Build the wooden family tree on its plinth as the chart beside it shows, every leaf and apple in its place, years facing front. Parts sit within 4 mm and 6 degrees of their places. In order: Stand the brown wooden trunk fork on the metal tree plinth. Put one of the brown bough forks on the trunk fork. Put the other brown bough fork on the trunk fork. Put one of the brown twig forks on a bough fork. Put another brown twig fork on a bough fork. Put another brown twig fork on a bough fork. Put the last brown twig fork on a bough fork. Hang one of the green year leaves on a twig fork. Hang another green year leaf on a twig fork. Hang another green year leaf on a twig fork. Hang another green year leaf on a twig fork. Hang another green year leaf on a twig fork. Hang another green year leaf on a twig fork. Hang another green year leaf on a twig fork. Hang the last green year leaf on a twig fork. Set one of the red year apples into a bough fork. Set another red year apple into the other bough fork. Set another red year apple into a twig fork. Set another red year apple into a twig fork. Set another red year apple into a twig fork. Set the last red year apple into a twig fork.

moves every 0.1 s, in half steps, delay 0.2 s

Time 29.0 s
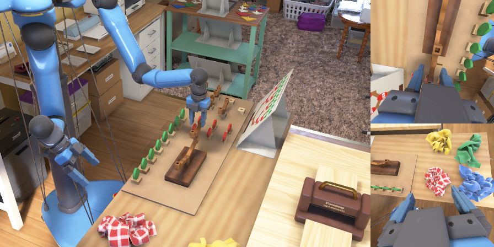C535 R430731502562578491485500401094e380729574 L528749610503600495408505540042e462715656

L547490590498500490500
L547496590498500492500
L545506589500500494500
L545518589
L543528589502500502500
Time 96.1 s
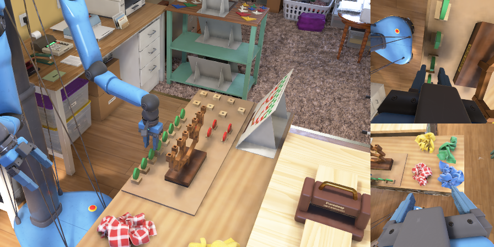C535 R399711478562578490485500401094e349709549 L475772590499600501591501459032e413705639

L500540500
L500542500
L502534498
L500520500
hold
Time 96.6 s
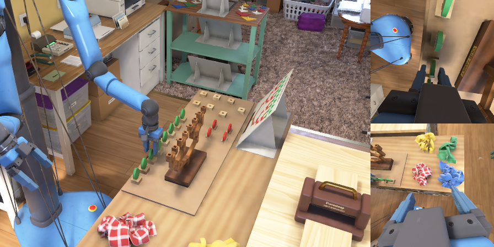C535 R399711478562578490485500401094e349709549 L475781590500600500592500460032e413705639

hold
L500498500498500500468
hold
hold
hold
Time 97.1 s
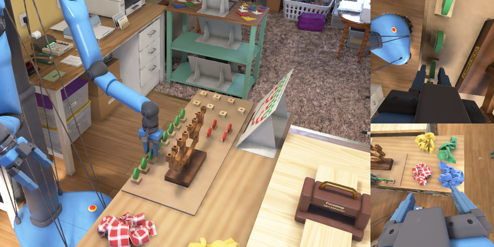C535 R399711478562578490485500401094e349709549 L475781590500600499592500460032e413705639

hold
hold
hold
hold
L498484500
L498468502
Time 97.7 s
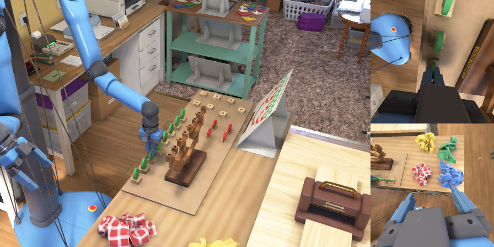C535 R399711478562578490485500401094e349709549 L475781590500600499592500460009e413705639

L500460502
L506456504
L517444519
L529432533
L537426543
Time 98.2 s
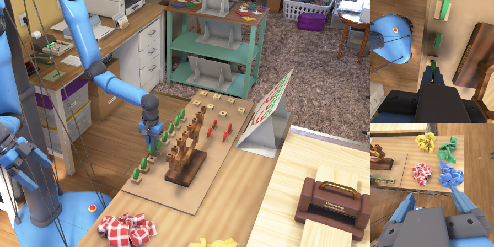C535 R399711478562578490485500401094e349709549 L476769592500600499592499460009e412706641

L541422547
L545424547
L551426546
L559430544
L567436542
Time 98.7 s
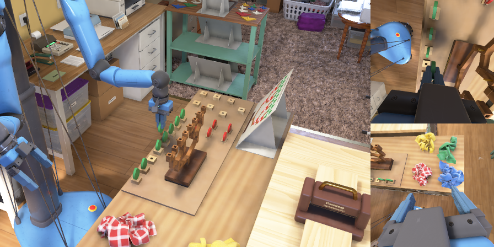C535 R399711478562578490485500401094e349709549 L488748605500600499592499460009e418704642

L573442540
L577446538
L581450537
L581454537
L579458533
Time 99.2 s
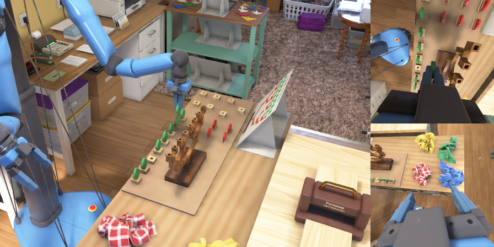C535 R399711478562578490485500401094e349709549 L509732616500600499592500460009e436696641

L575462528
L563470524
L545478517
L522488509
L506496502
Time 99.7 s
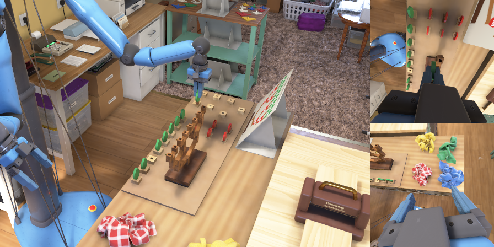C535 R399711478562578490485500401094e349709549 L528723623500600499592500460009e452684642

hold
hold
L512506492
L524516489
L520518493
